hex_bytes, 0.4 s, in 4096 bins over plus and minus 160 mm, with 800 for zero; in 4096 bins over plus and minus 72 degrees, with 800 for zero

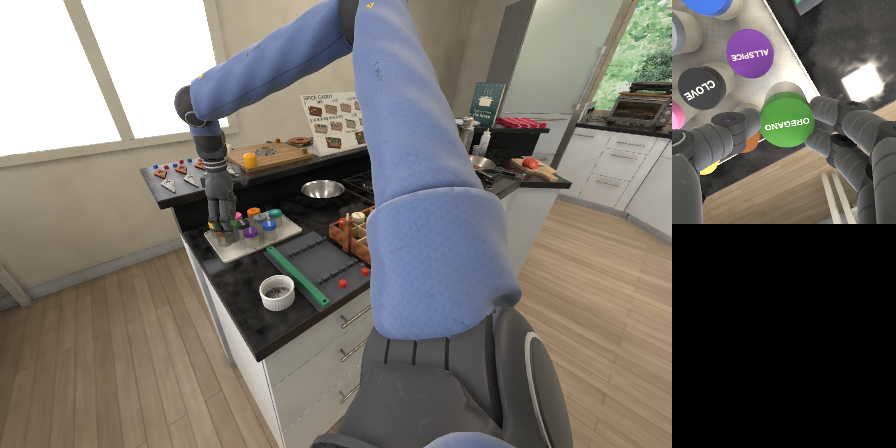R -339 428 704, -2 100 0, 7 1 -100, 38, tips 0 -30 176, 15 30 178, -15 30 178. Base. Head -59 31. Camera 543, 0 52 85, 100 0 0

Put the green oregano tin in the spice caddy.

BCA6DC564800800800D998007E580D80081480E80080D806800800800800800
